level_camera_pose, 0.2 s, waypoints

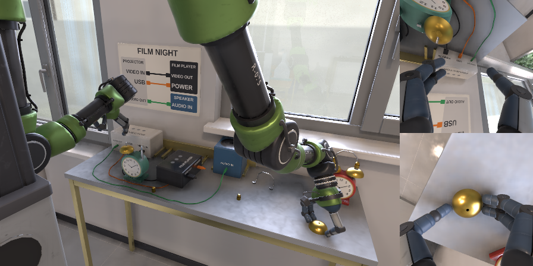R 383 574 638, 0 100 0, -36 0 93, 52, tips 0 -35 132, 12 34 133, -12 34 133. L -331 382 942, -7 85 53, -100 -7 -1, 76, tips 0 47 145, 12 -46 147, -12 -46 147. Base. Camera 578, 1 38 92, 100 -2 0
R596644410500600500464500593052t500500500i500500500m500500500 L417595486493585553400493499076t500500500i500500500m500500500 B500500500

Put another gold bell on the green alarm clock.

R595644404500600501476500597045t500505498i500496499m500496499 L417596486493585553400493499075
